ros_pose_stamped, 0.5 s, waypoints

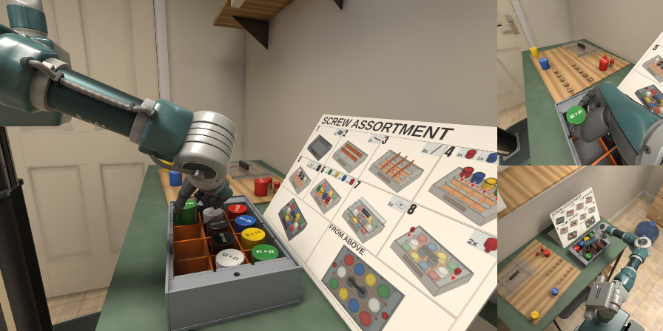R 370 -415 960, -37 48 -80, 80 60 -1, 24, tips 15 20 124, 15 73 125, 7 45 63, -10 42 56, -22 42 51. Base. Camera 284 -881 1162, 42 88 -25, 91 -42 3
pose: {position: {x: 0.3704, y: -0.4147, z: 0.9605}, orientation: {x: -0.423, y: -0.848, z: -0.138, w: 0.286}}
gripper: {position: 0.0237}
thumb: {thumb_x: 0.0152, thumb_y: 0.0200, thumb_z: 0.1242}
index: {index_x: 0.0154, index_y: 0.0728, index_z: 0.1255}
middle: {middle_x: 0.0065, middle_y: 0.0446, middle_z: 0.0630}
ring: {ring_x: -0.0104, ring_y: 0.0422, ring_z: 0.0563}
little: {little_x: -0.0219, little_y: 0.0418, little_z: 0.0512}
base: {forward: 0.0000, left: 0.0000, turn_left: 0.000}

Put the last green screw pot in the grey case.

pose: {position: {x: 0.3705, y: -0.4146, z: 0.9390}, orientation: {x: -0.424, y: -0.849, z: -0.137, w: 0.285}}
gripper: {position: 0.0083}
thumb: {thumb_x: 0.0169, thumb_y: 0.0368, thumb_z: 0.1208}
index: {index_x: 0.0172, index_y: 0.0562, index_z: 0.1221}
middle: {middle_x: 0.0065, middle_y: 0.0447, middle_z: 0.0629}
ring: {ring_x: -0.0106, ring_y: 0.0425, ring_z: 0.0560}
little: {little_x: -0.0213, little_y: 0.0409, little_z: 0.0518}
